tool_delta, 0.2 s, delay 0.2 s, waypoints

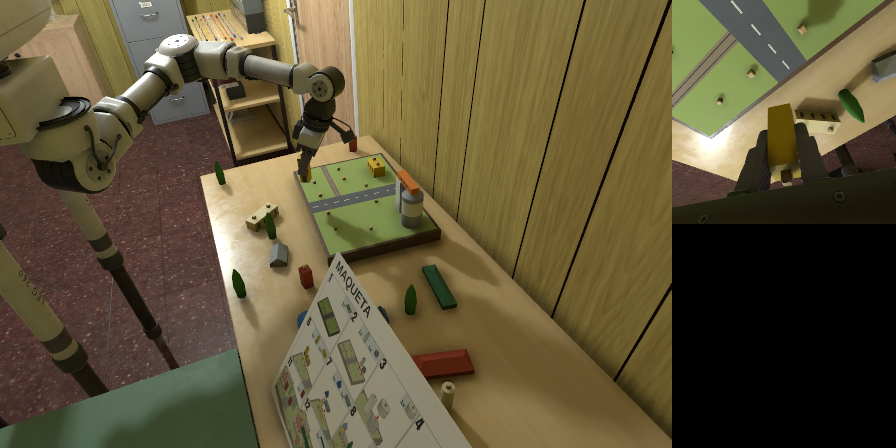R -122 546 921, -34 94 5, -19 -1 -98, 23. Base. Camera 686, -5 62 78, 100 8 0

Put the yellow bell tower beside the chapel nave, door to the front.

R569393483527501570477 B500500500
